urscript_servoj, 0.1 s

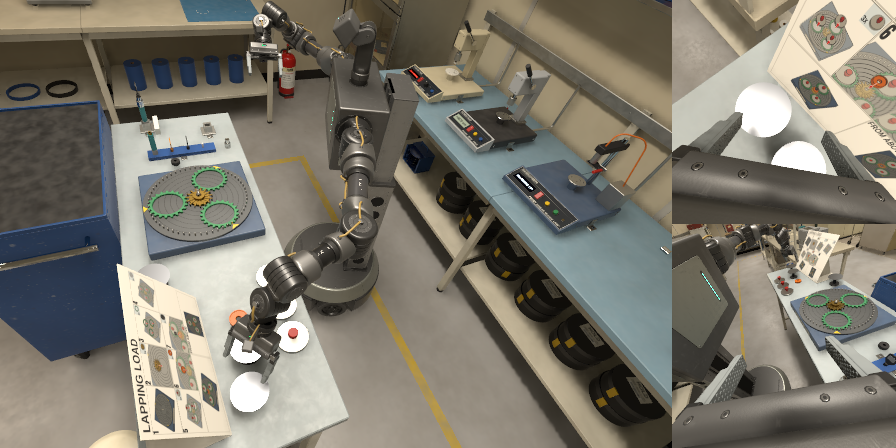R joints 73 62 -36 125 -64 44 -100, 389 -198 329, -12 87 -48, 99 16 4, 110. L joints 90 89 -85 56 -68 -14 -70, 377 887 116, 27 40 -88, 83 -56 0, 110. Torso joints 723. Base. Camera 306 1244 1093, -15 -65 -75, -99 6 14
servoj([1.2820, 1.0738, -0.6264, 2.1850, -1.1126, 0.7717, -1.7510]) # right
rq_move(0) # right
servoj([1.5702, 1.5462, -1.4764, 0.9816, -1.1784, -0.2400, -1.2251]) # left
rq_move(0) # left
set_torso([0.723])
set_base([0.000, 0.000, 0.0000])

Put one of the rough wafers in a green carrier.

servoj([1.2820, 1.0740, -0.6267, 2.1841, -1.1132, 0.7726, -1.7523]) # right
servoj([1.5693, 1.4939, -1.4658, 0.7506, -1.1410, -0.1951, -1.3670]) # left
set_base([0.000, 0.000, 0.0004])
